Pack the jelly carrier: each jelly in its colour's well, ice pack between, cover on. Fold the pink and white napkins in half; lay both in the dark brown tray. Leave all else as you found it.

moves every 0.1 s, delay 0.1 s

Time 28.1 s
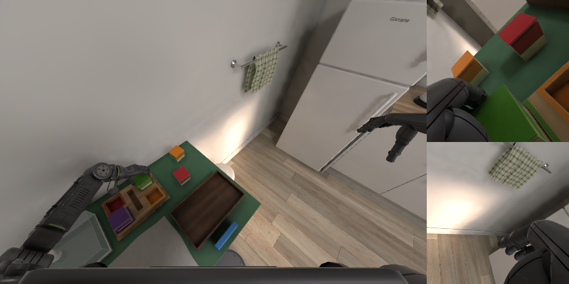C549 R604569310500600500501500600081t513490603i518589604m503590605r489590602l476588586e625556221 L408663332500600502427501432060t513496605i517423606m503423606r489424602l477423591e389603246 E500549

L500505499
L499505499
L499506499t498492500i501503501
L499506499
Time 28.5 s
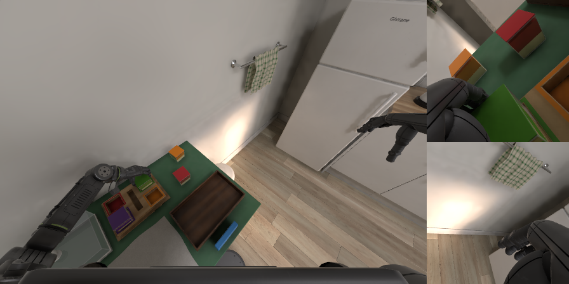C549 R604569310500600500501500600081t513490603i518589604m503590605r489590602l476588586e625556221 L408665332500600502427501432060t513496605i517423606m503423606r489424602l477423591e390604246 E500549

L500505499
hold
Lt500496500i500503500r500502500
Lt501500500i499500500r499500500
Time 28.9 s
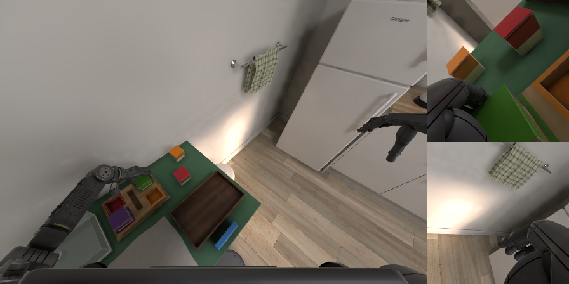C549 R604569310500600500501500600081t513490603i518589604m503590605r489590602l476588586e625556221 L407667332500600502427501432061t511496605i518422606m503423606r489424602l477423591e390605246 E500549

L500500499t500501500i500499500m500499500r500499500l500499500
Lt500501500i500498500m500498500r500498500l500498499
Lt500502500i500498500m500497500r500497500l500497499
Lt500502500i500497500m500496500r500497500l500497499
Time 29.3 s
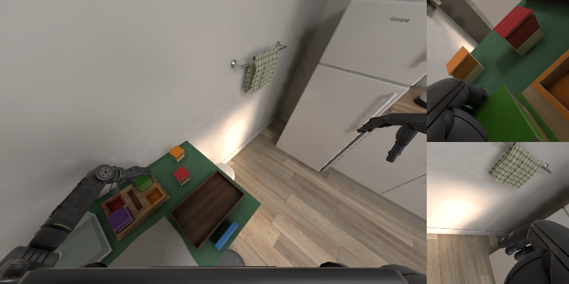C549 R604569310500600500501500600081t513490603i518589604m503590605r489590602l476588586e625556222 L407667333500600502427501432065t512498605i517420606m503422606r489423602l477423591e391605246 E500549

Lt500504501i500496500m500496500r500496500l500496498
hold
Ll500498499
Lt501499500
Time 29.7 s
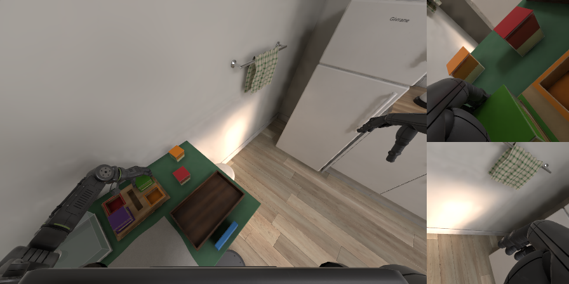C549 R604569310500600500501500600081t513490603i518589604m503590605r489590602l476588586e625556222 L407667333500600502427501432077t511505605i517413605m503418606r489418602l477421590e390605246 E500549

Lt501497501i501503501
Li501504501
Lt501497501
Lt502495501i500504501
hold
Lt502494501i500504501
L500498499t501495500
L500488499
L501476501t501501500i500500499m500496500r500495500l499495498
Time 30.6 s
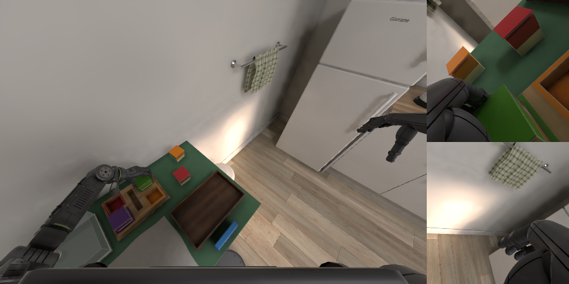C549 R604569310500600500501500600081t513490603i518589604m503590605r489590602l476588586e625556222 L407667333500600502427501432072t512501605i518416606m503418606r489418602l477419589e390605246 E500549

L508464510501500502500t501505500i500497499m500495500r500494500l499493497
L516461521503499503500t500508499i500494499l500494497
L526470534504497505500t500506499
L533483543505497506500t499504499
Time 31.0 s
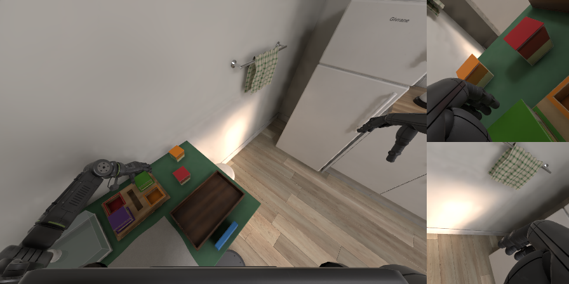C549 R604569310500600500501500600081t513490603i518589604m503590605r489590602l476588586e625556222 L410658335499600503427501431079t513505605i518414605m503413606r489413602l476414587e388602248 E500549

L537492549506496506500
L539496551507496507500l500501500
L540498552507496507500
L540499552507496507500
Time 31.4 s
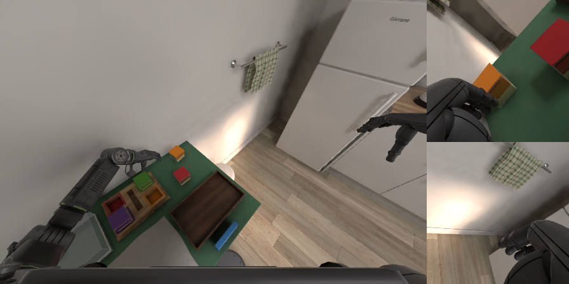C549 R604569310500600500501500600081t513490603i518589604m503590605r489590602l476588586e625556221 L420654350492599508430500429081t513509604i518412605m503413606r489412602l477413586e395605259 E500549

L540499551507496507500
L538500550507496507500
L535501544507497507500
L530503538506497507500
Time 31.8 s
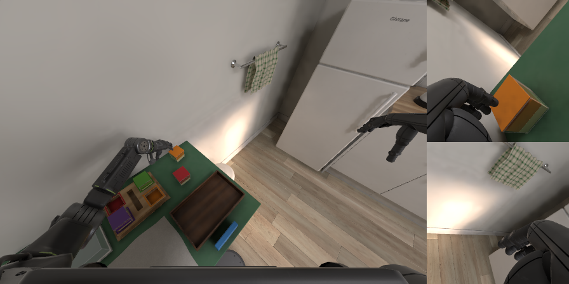C549 R604569310500600500501500600081t513490603i518589604m503590605r489590602l476588586e624556221 L433654367484598514433500425081t513509604i518412605m503413606r489412602l477414586e408607273 E500549

L522505528506497506500
L515506519505497505500
L508506509
hold
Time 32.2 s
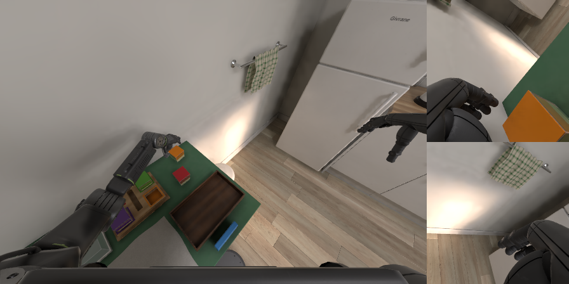C549 R603569309500600500501500600081t513490603i518589604m503590605r489590602l476588586e624556221 L441655378477595519436500423081t513509604i518412605m503413606r489412602l477414586e418606281 E500549

L501501500501500501500
hold
L499500499
hold
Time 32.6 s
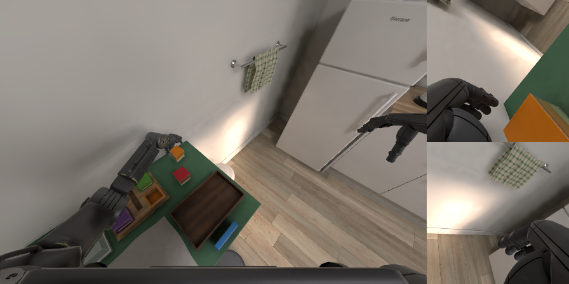C549 R604569309500600500501500600081t513490603i518589604m503590605r489590602l476588586e624556221 L442656379475595520437500423081t513509604i518412605m503413606r489412602l477414586e419606282 E500549

L498505499
L497514499
L497524499
L497530499
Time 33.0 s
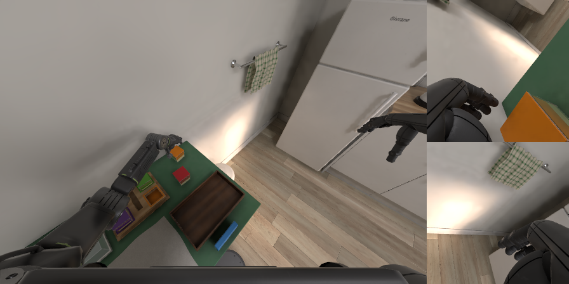C549 R604569309500600500501500600081t513490603i518589604m503590605r489590602l476588586e624556221 L442659379475595521437500423081t513509604i518412605m503413606r489412602l477414586e420606282 E500549

L498529499t500495501i500507501m500505500r500505500l500513506
L499524498t500490501i500512501m500510500r500511500
L499517498t500487500i500513500m500511499r500512500
Lt500493500i500509499m500511499r500511500
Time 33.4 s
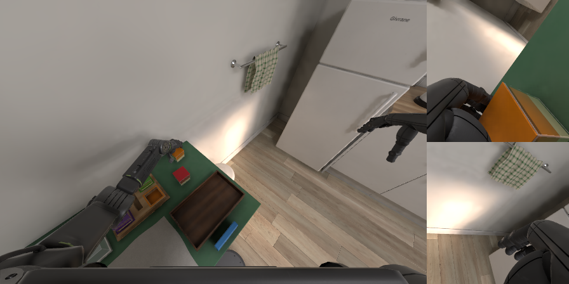C549 R604569309500600500501500600081t513490603i518589604m503590605r489590602l476588586e624556221 L441668379475595520437500423070t513503605i518422606m503419606r489420602l476424591e423607283 E500549

L499504499t500499501i500496500m500497500r500501500l500496499
Lt500497502i500498501m500496501r500499500
Lt501490502i499500501m500497501r501498500
Lt501489501r501501500
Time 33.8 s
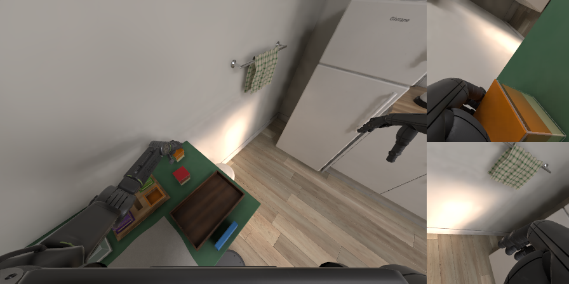C549 R604569310500600500501500600081t513490603i518589604m503590605r489590602l476588586e624556221 L441669379475595521437500423068t512502605i518421606m503420606r489423602l476422591e424607283 E500549

Lt501489501i500505501m500502500l500501500
Lt501492501i500506501r500503500
L499499499
L499488498
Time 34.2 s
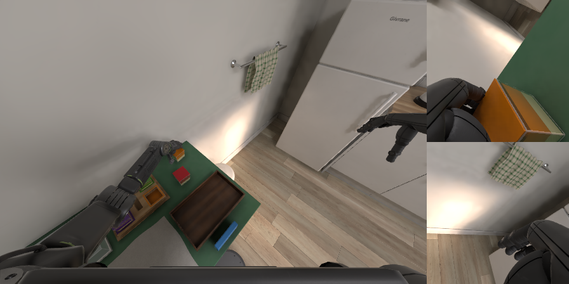C549 R603569310500600500501500600081t513490603i518589604m503590605r489590602l476588586e624556221 L441669379475595521437500423063t512498605i518421606m503422606r490423602l476423591e424607283 E500549

L498474495
L495458487
L492449476500501499500
L489452462500502499500
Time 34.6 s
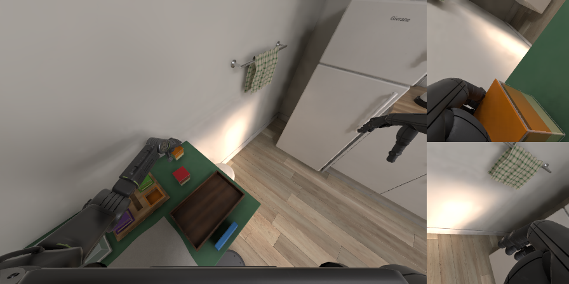C549 R604569309500600500501500600081t513490603i518589604m503590605r489590602l476588586e624556221 L441661377475595521437500423064t513499606i518422606m503422606r489423602l476423591e420607280 E500549

L485461450t499492500
L483475441500503500500
L481485436500503500500
L481493433499503500500
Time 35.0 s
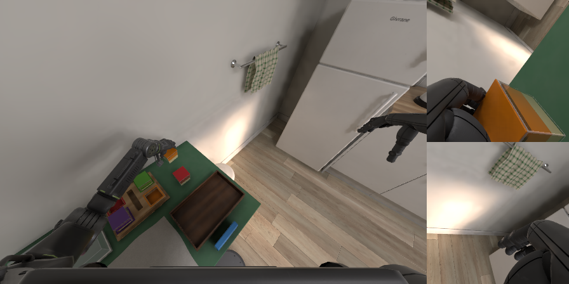C549 R604569309500600500501500600081t513490603i518589604m503590605r489590602l476588586e624556221 L436649362476594522435501424062t512497605i518422606m503422606r489424602l476423591e407609268 E500549

L481497432499503500500e464494442
L481499432499503500500
L481501433500504500500
L481505434499504500500
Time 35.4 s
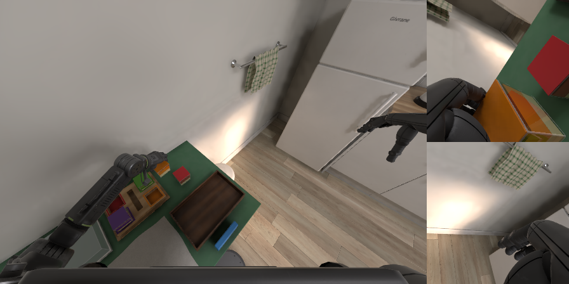C549 R604569310500600500501500600081t513490603i518589604m503590605r489590602l476588586e625556221 L430648341476594523432500426062t512497605i518423606m503422606r489424602l476423591e395608250 E500549

L483511437499504500500
L485518447499503500500
L489524458499503500500
L493525473
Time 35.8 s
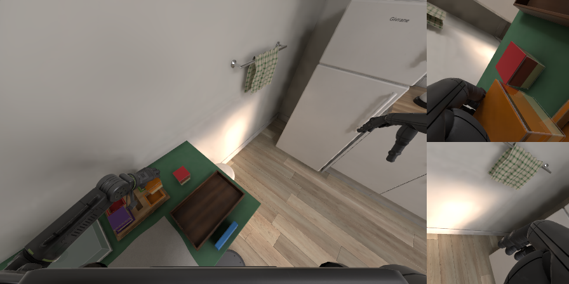C549 R604569310500600500501500600081t513490603i518589604m503590605r489590602l476588586e625556222 L425652322477595523430500429062t512497605i518423606m503422606r489424602l476423591e385600232 E500549

L496522485500502500500
L498515493
hold
L499502498
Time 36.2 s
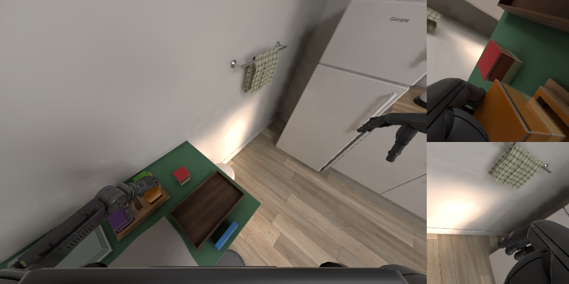C549 R604569310500600500501500600081t513490603i518589604m503590605r489590602l476588586e625556222 L423659317477595524428500431062t512497605i518423606m503422606r489424602l476423591e385599227 E500549

hold
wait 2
L500500499
L499502499500499499500
L499504499500499498500
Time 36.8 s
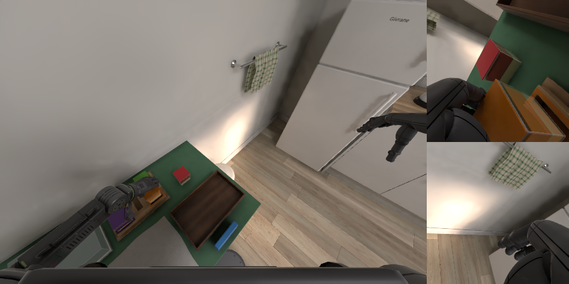C549 R604569310500600500501500600081t513490603i518589604m503590605r489590602l476588586e625556222 L423660317477595524428500431062t512497605i518423606m503422606r489424602l476423591e385599227 E500549

L499505499
L499505499
L500505499
L500505499
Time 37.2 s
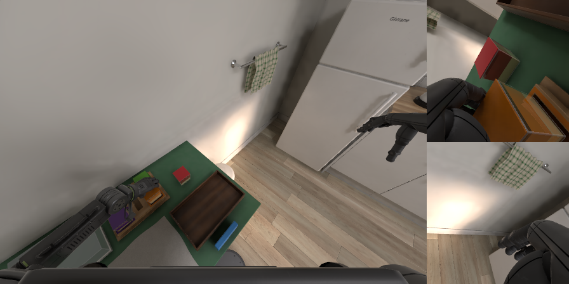C549 R604569310500600500501500600081t513490603i518589604m503590605r489590602l476588586e625556222 L423661317479595523429501430062t512497605i518423606m503422606r489424602l476423591e385599227 E500549

L500506499
L499506499
L499506499
L500505499
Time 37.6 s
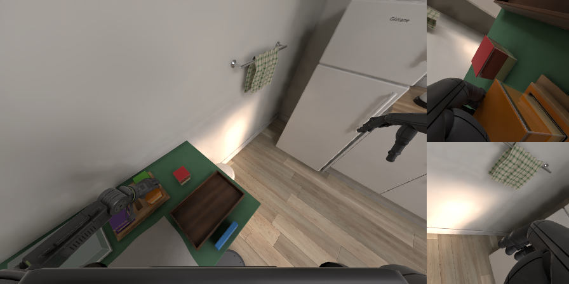C549 R604569310500600500501500600081t513490603i518589604m503590605r489590602l476588586e625556222 L423664317479595523429501430062t512497605i518423606m503422606r489424602l476423591e386600227 E500549

L500505499
L500506499
L500506499t499494501i501504501r500503500
L500505499
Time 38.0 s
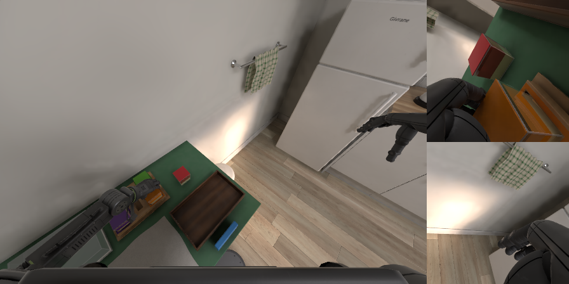C549 R604569310500600500501500600081t513490603i518589604m503590605r489590602l476588586e625556222 L423666317479595523429501430062t512497605i518423606m503422606r489424602l476423591e386601227 E500549

hold
Lt500496500i500503500r500501500
Lt501499500i499501500r501500500
Lt501500500i499499500m500499500r500499500l500499500
Lt501501500i499498500m500498500r500498500l500498500
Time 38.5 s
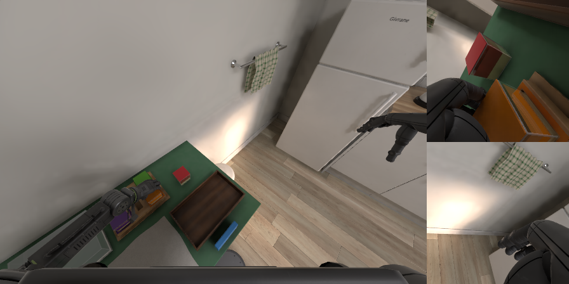C549 R604569310500600500501500600081t513490603i518589604m503590605r489590602l476588586e625556222 L423667317479595523429501430064t511499605i518422606m503422606r489423602l476423591e387601227 E500549

Lt501502500i500498500m500497500r500497500l500497499
Lt501502500i500498500m500496500r500497500l500497499
Lt500502501
Li500499501
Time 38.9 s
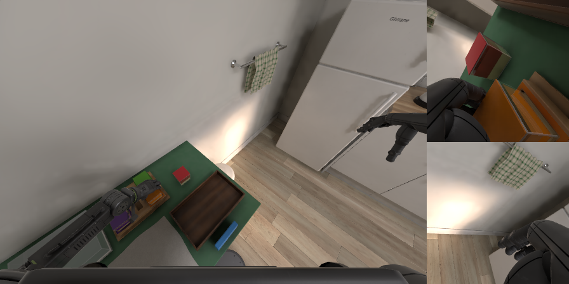C549 R604569310500600500501500600081t513490603i518589604m503590605r489590602l476588586e625556222 L423667317479595523429501430071t512502605i518418606m503419606r489420602l476420590e387601227 E500549

Lr500499500
Lt501498501
Lt501496501i500504501
L499501499t502495501i500506502
Lt502496502i500502501r500501500
Lt501493502i499504501m500502500l501501500
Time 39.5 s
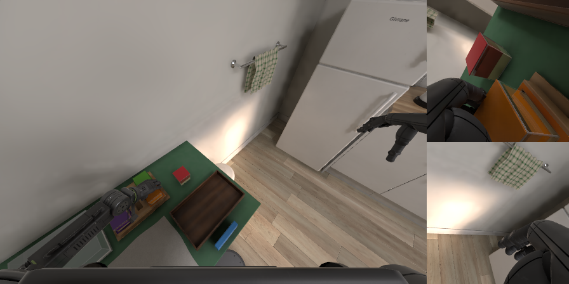C549 R604569310500600500501500600081t513490603i518589604m503590605r489590602l476588586e625556222 L423667317479595523429501430077t511506605i518414605m503418606r489419602l476419589e386601227 E500549

Lt500490502i499507502
Lt500491502i500506502r500501500
L499500499t500491502
hold
hold
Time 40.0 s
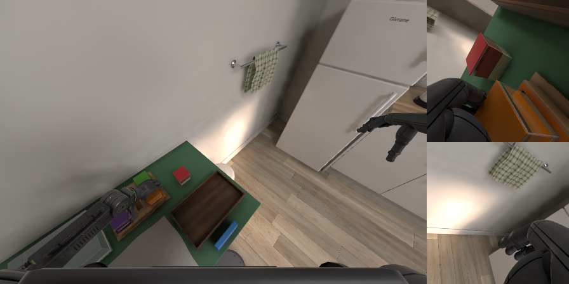C549 R604569310500600500501500600081t513490603i518589604m503590605r489590602l476588586e625556222 L423667317479595523429502430076t511505605i518413605m503419606r489421602l477420589e386601227 E500549

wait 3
L499486499t500489502i500507502
L501472500t500492502i500505502l500501501
L509460507t500498500i500501500l500500501
L521459516500501501500t500505499i500496499m500499500r500499500l500499500
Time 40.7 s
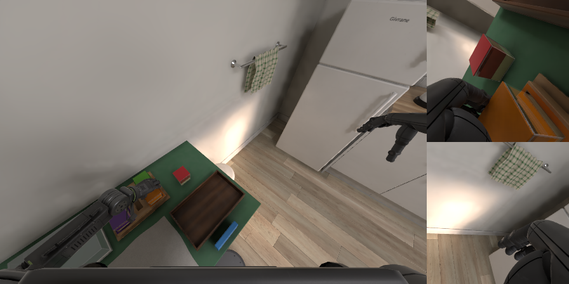C549 R604569310500600500501500600081t513490603i518589604m503590605r489590602l476588586e625556222 L423663317479595523429501430070t511501606i518416606m503419606r489421602l477420589e385600227 E500549

L534469528500502501500t500507498i500493498m500498500r500498500
L545483537t500506499m500493500r500493500l500496498
L552492542500502501500t501504499i500498499r500492500l500494497
L554497544500503500500l500493496
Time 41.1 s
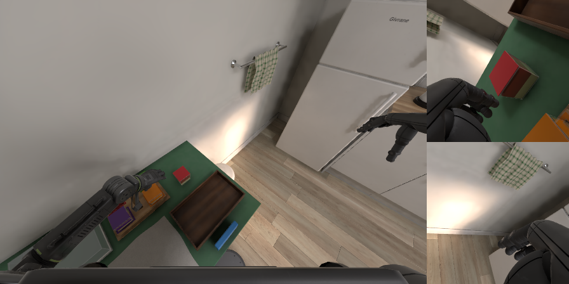C549 R604569310500600500501500600081t513490603i518589604m503590605r489590602l476588586e625556222 L432653324478595523428500431079t511506604i518413605m503417606r489418602l477419589e388604235 E500549

L551499540l499495497
L544501535501502500500
L533504525
L523507517501501500500
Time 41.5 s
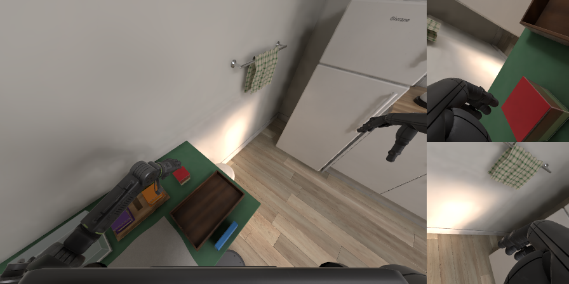C549 R604569310500600500501500600081t513490603i518589604m503590605r489590602l476588586e624556222 L448653337478595523426500432081t512508604i518413605m503413606r489412602l477415587e401613249 E500549

L513506509
hold
hold
hold
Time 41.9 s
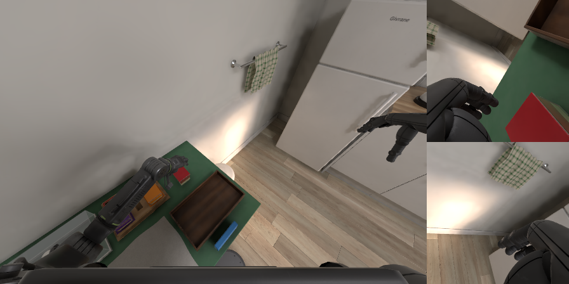C549 R604569310500600500501500600081t513490603i518589604m503590605r489590602l476588586e624556221 L454655342478595524426500433081t512509604i518413605m503413606r489412602l477416588e407615254 E500549

hold
L499510499
L498520500
L498529500500501500500
L499531499t500495501i500505501m500501500r500502500l500503502
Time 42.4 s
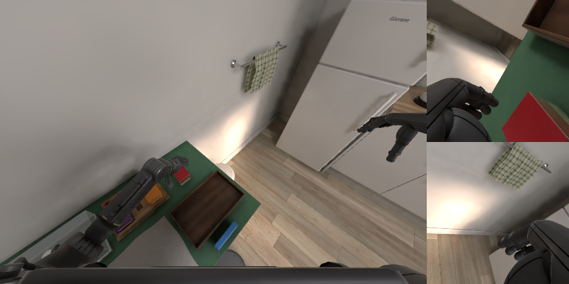C549 R604569310500600500501500600081t513490603i518589604m503590605r489590602l476588586e624556222 L454657342478595524426500433081t512509604i518413605m503413606r489412602l477416588e408616254 E500549

L499528499t500490501i500511501m500507500r500508500l500508504
L499522499500500500500t500487501i500514501m500511500r500511500l500510504
L499514499t500489500i500511500m500511500r500511500l500506502
Lt500504500i500504500m500510500r500504500l500504501
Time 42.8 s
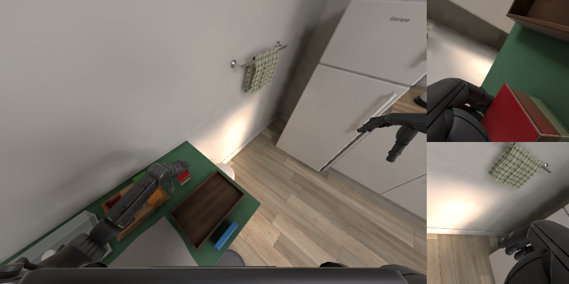C549 R604569310500600500501500600081t513490603i518589604m503590605r489590602l476588586e624556222 L454667342478595524425500434067t512500605i518423606m503419606r489419602l477422591e409617253 E500549

Li500498500m500504500r500505500
Lt501498500i500501500m500499499r500499500l500503500
Lt501487500i500503500r500501500l500502500
Lt501482500i500507500
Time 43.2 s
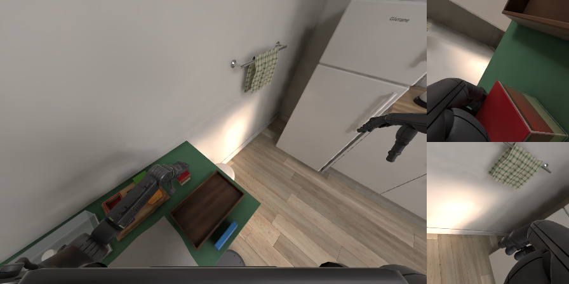C549 R604569310500600500501500600081t513490603i518589604m503590605r489590602l476588586e624556222 L454668343478595524425500434067t512505605i518424606m503425606r489425602l477427592e410617253 E500549

Lt500486500i500507500m500503500
Li499509500m500505500r500502500
L499492499i499510500l500501500
L497479498m500503500
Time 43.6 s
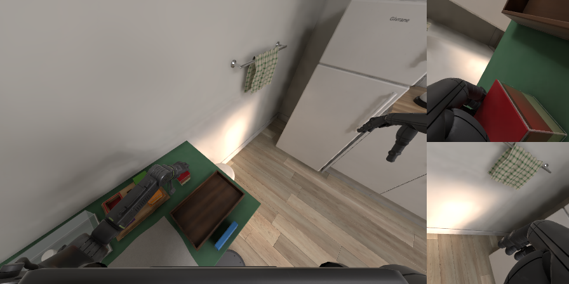C549 R604569310500600500501500600081t513490603i518589604m503590605r489590602l476588586e624556222 L454668342478595524425500434059t513496605i518425605m503425605r489424602l477428592e410617253 E500549

L491463495t499489500i500509500r500503500
L481451490e477489493
L468449484
L455457478500499500500
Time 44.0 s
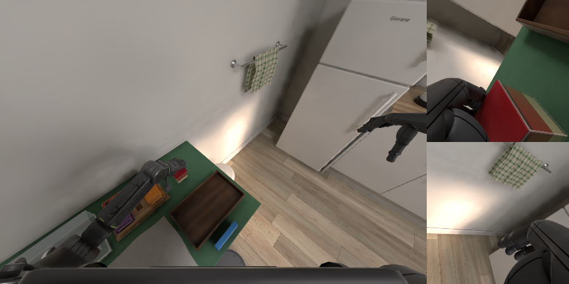C549 R604569310500600500501500600081t513490603i518589604m503590605r489590602l476588586e624556221 L451657341478595524425500433059t512497605i518426605m503425605r489425602l477429592e406615252 E500549

L444469473
L438482470
L435491468
L434496468500499500500
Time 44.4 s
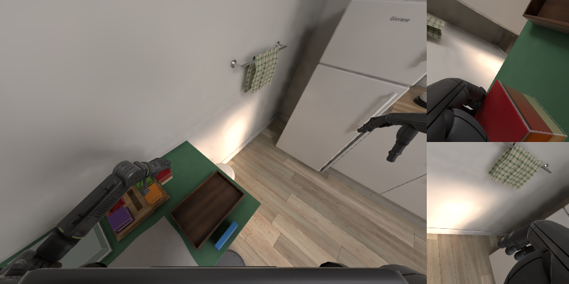C549 R604568310500600500501500600081t513490603i518589604m503590605r489590602l476588586e625556222 L433648333478595524426500433059t512497605i518426605m503425605r489425602l477429592e392607244 E500549

L434498468
L434498468e464443469
L435499468499499501500
L435499468
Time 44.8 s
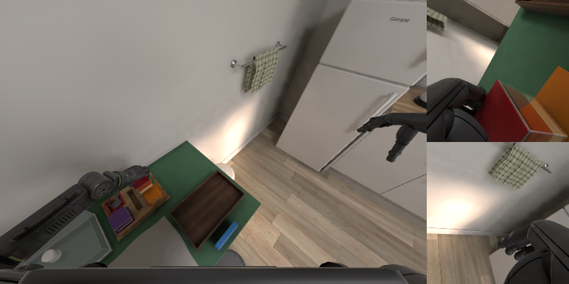C549 R604568310500600500501500600081t513490603i518589604m503590605r489590602l476588586e625556222 L412648323479595524426501432059t512497605i518426605m503425605r489425602l477429592e378590232 E500549

L436501469500499501500e479441485
L437505471e490463481
L443512474500499501500e501491477
L451520477500498501500
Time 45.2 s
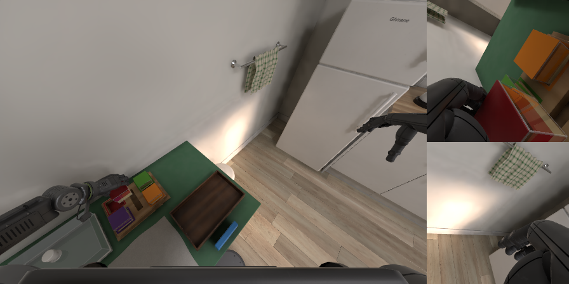C549 R604569310500600500501500600081t513490603i518589604m503590605r489590602l476588586e625556222 L392649313478595524427500432059t512497605i518426605m503425605r489425602l477429592e371572226 E500549

L464525482
L478526488
L490520493
L496512497
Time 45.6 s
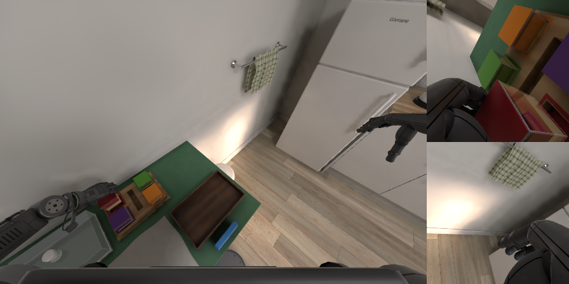C549 R604569310500600500501500600081t513490603i518589604m503590605r489590602l476588586e625556222 L380657308477595523428500431059t512497605i518426605m503425605r489425602l477429592e373576220 E500549

hold
hold
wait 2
L501500499500500499500
L501501500
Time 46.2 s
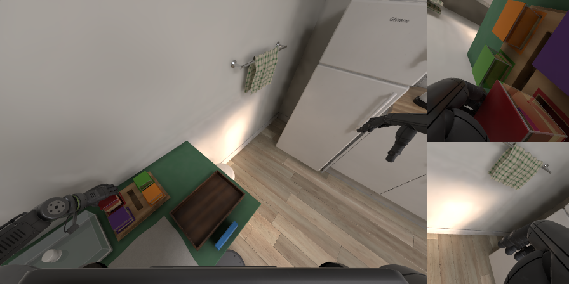C549 R604569310500600500501500600081t513490603i518589604m503590605r489590602l476588586e625556222 L379659308477594523428500431059t512497605i518426605m503425605r489425602l477429592e374579220 E500549

L500502500501501498500
L500503500501501498500
L500504500501501498500
L500504500
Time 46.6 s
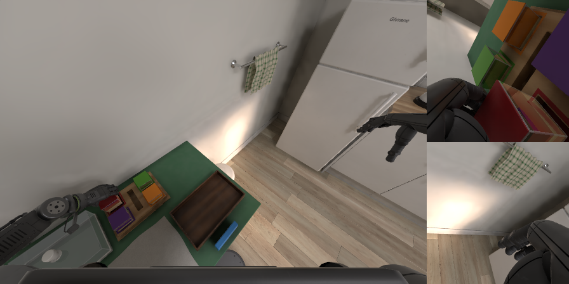C549 R604569310500600500501500600081t513490603i518589604m503590605r489590602l476588586e625556222 L380660308479595524428501431059t512497605i518426605m503425605r489425602l477429592e375581220 E500549

L500505499
L500505499
L500506499
L500506499
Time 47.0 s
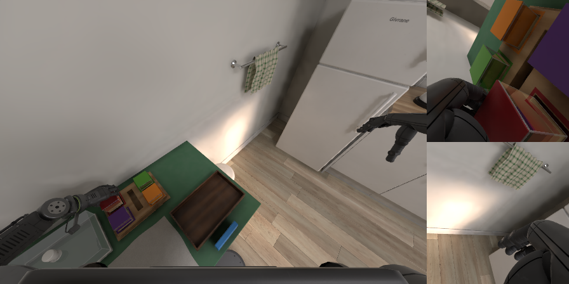C549 R604569310500600500501500600081t513490603i518589604m503590605r489590602l476588586e625556222 L380662308480595524427502431059t512497605i518426605m503425605r489425602l477429592e376583220 E500549

L500506499
L500505500
L501505500
L501506499
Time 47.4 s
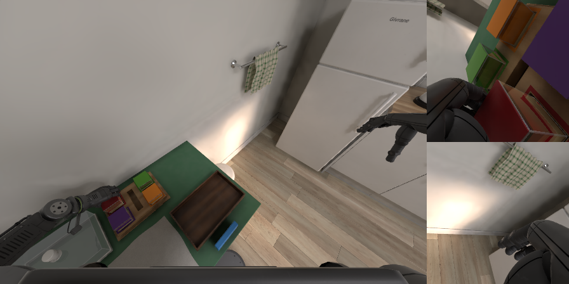C549 R604569310500600500501500600081t513490603i518589604m503590605r489590602l476588586e625556222 L379664308480595524427502431059t512497605i518426605m503425605r489425602l477429592e377585220 E500549

L501506499
L500506499
L500504499
L500502499
